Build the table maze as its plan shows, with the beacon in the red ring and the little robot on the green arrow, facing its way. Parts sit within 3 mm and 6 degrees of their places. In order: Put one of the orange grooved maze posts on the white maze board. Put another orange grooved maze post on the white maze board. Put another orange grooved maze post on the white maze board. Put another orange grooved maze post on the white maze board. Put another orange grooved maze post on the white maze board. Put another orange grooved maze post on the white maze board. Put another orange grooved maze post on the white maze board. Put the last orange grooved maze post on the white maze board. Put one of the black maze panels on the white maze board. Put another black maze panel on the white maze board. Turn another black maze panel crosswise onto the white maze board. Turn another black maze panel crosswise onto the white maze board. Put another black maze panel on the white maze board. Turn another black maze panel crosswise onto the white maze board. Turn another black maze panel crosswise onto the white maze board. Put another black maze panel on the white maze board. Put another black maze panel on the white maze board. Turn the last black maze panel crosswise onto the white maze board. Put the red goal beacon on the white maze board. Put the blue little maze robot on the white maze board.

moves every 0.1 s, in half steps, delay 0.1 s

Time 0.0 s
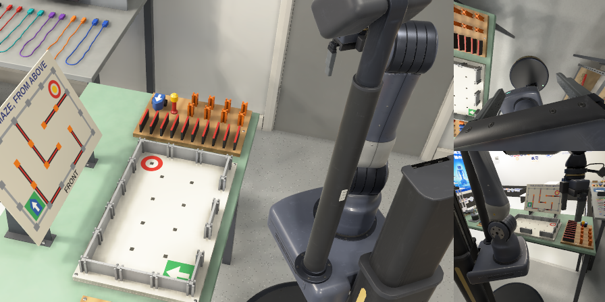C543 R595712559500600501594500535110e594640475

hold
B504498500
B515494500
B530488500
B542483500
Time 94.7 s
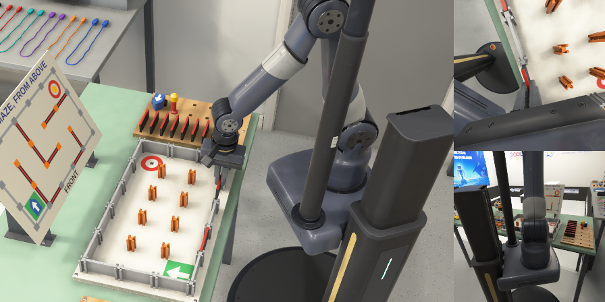C543 R513776509498600500402498521006e562646517

R503542501
R503534501
R503522501
R501512502
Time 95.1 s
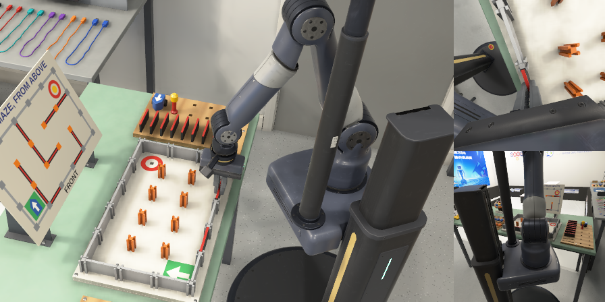C543 R513784508498600500402498521006e554650516

R501504502
hold
hold
R503502501500500500515
hold
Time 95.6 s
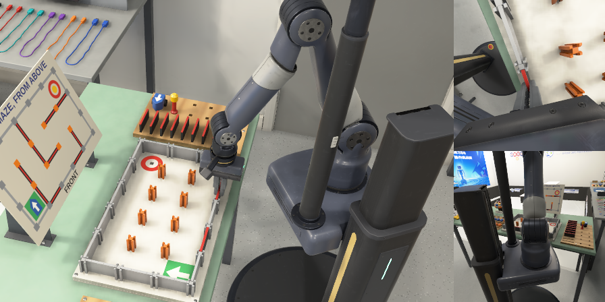C543 R513785508498600500402498521009e552651515

hold
hold
R500492500
R500480500
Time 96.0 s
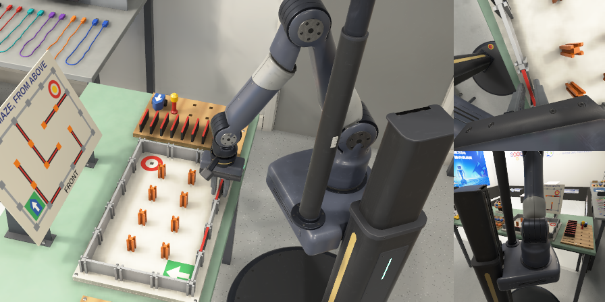C543 R513785508498600500402498521021e552651515

R501464502
R502452508
R501454527
R500470556
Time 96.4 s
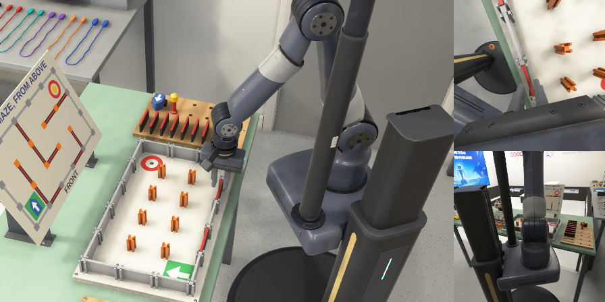C543 R513777510498600500402498521021e558648517

R498484582
R498494596
R497498598
R497500598
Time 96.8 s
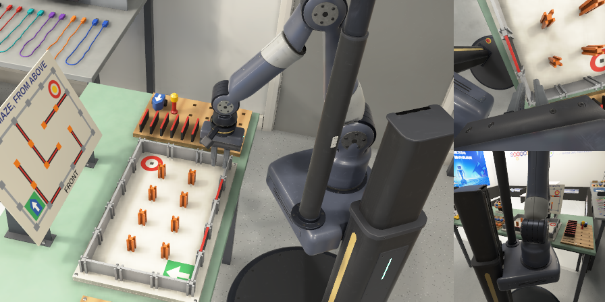C543 R512774530498600499402498521021e562646526

R497500598
R497500598502500499500
R498500600
R497500601
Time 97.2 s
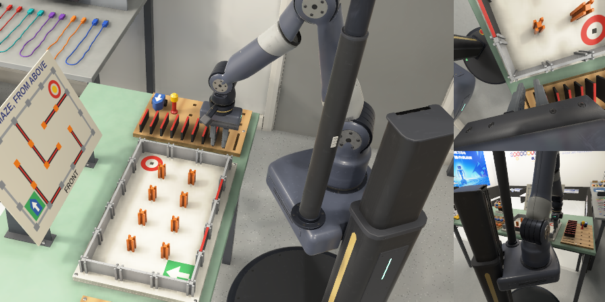C543 R511774552499600499402499521021e560648536

R497504598
R498512591
R499522575
R499530546
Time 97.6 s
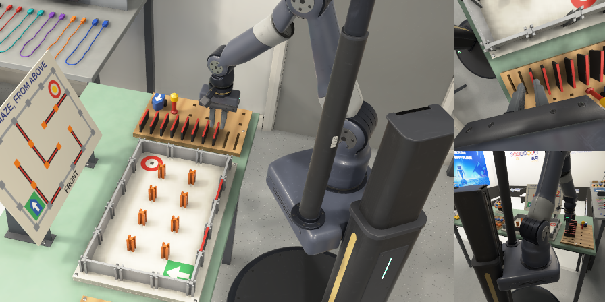C543 R510777571499600500402499521021e557651546

R501526520
R501512506
hold
hold
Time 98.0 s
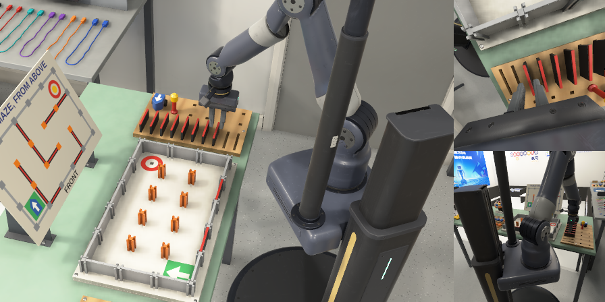C543 R510780574499600500402499521021e554654548

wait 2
R502520499
R502540499499500498500
R502540499
R502524499
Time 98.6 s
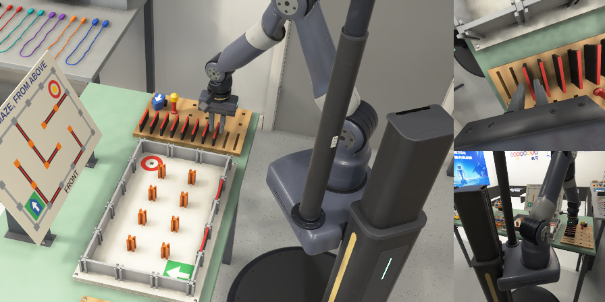C543 R510786574500600500402500521021e551656550

R503512501
hold
hold
R502498499501500502480
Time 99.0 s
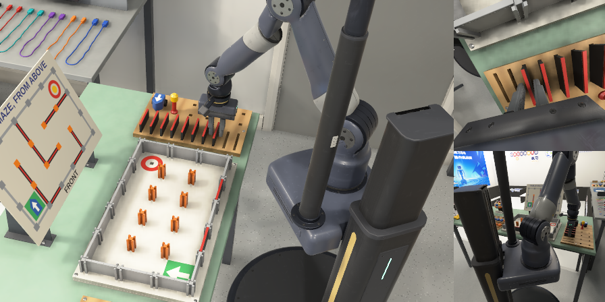C543 R510789574500600500402500521021e549658551

hold
hold
hold
hold
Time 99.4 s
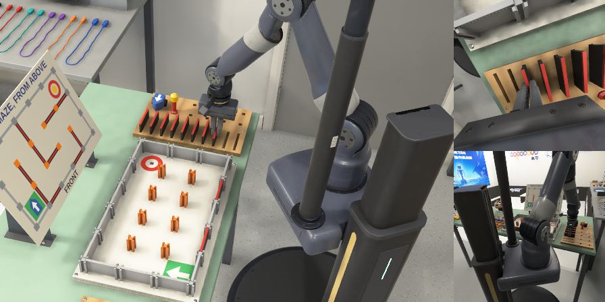C543 R510789574499600500402499521006e549658551

hold
R502478499
R501454497500502500500
R500434482500514500500
R497424463500528500500
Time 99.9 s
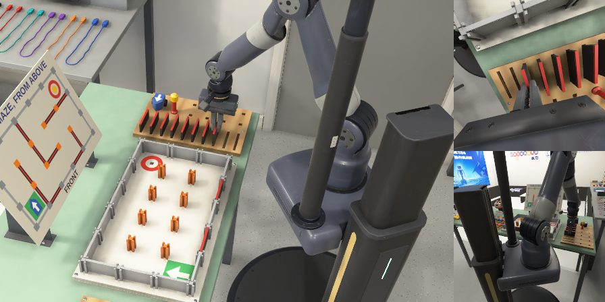C543 R510780572499600500403499525006e554653547

R493432438499534498500
R489450420499536498500
R487468407500536500500
R486478401498536501500
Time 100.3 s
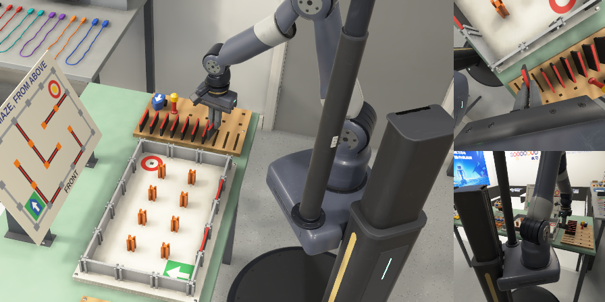C543 R507768556500600501413499550006e561647536

R484488400498536501500
R485494399497536499500
R485498399497536499500
R485500399498536501500
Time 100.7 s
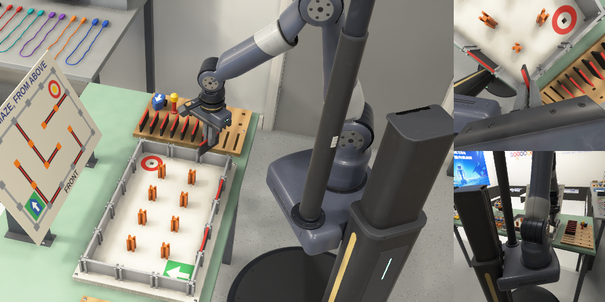C543 R504767534500600500430500572006e562646527

R485500399500536500500
R485500397500536500500
R484500400498536501500
R483500398498536501500
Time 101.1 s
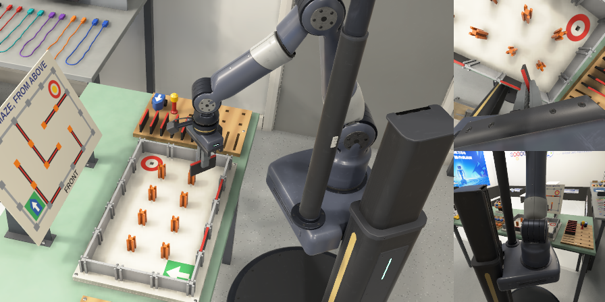C543 R501767514500600501449499586006e560647521

R484500400498536501500
R485500399498536501500
R485500399498536501500
R483500398498538501500
